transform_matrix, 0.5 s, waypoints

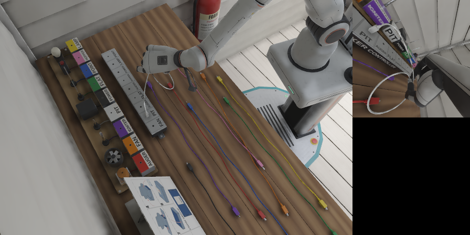R 690 -196 82, 8 -58 -81, 96 -17 22, 0, tips 24 51 154, 27 79 157, 9 63 90, -14 60 81, -31 59 73. Base. Camera 843 574 1119, -15 -44 -89, -94 34 0
matrix: 0.267 0.961 0.078 0.690 0.795 -0.174 -0.581 -0.196 -0.544 0.217 -0.810 0.082; gripper: 0.000; thumb: 0.024 0.051 0.154; index: 0.027 0.079 0.157; middle: 0.009 0.063 0.090; ring: -0.014 0.060 0.081; little: -0.031 0.059 0.073
base: 0.000 0.000 0.000

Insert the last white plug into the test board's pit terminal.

matrix: 0.476 0.869 0.134 0.732 0.848 -0.413 -0.331 -0.166 -0.233 0.272 -0.934 0.109; thumb: 0.027 0.070 0.145; index: 0.030 0.061 0.146; middle: 0.009 0.064 0.089; ring: -0.014 0.062 0.079; little: -0.030 0.059 0.073
